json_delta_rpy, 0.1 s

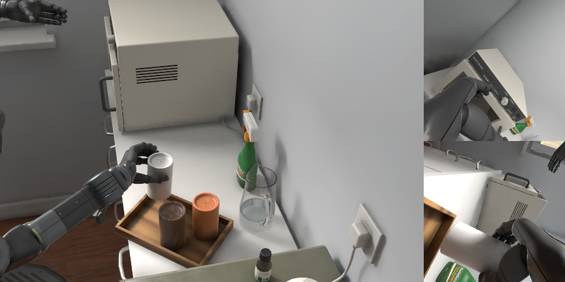R 313 -480 143, 80 -46 -38, 50 86 0, 61, tips 16 7 124, 21 83 125, 4 83 125, -12 82 121, -28 80 109. L 515 79 351, -11 -99 -8, -98 10 15, 96, tips 15 12 123, 21 -106 124, 4 -106 125, -13 -107 122, -28 -104 102. Camera -470 -1100 1027, 68 39 -62, 52 -85 3

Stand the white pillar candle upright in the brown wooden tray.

{"right": {"position": {"x": -6.5, "y": -0.2, "z": -2.7}, "grip": 0.48}, "left": {"position": {"x": -0.7, "y": 0.3, "z": 0.2}}}
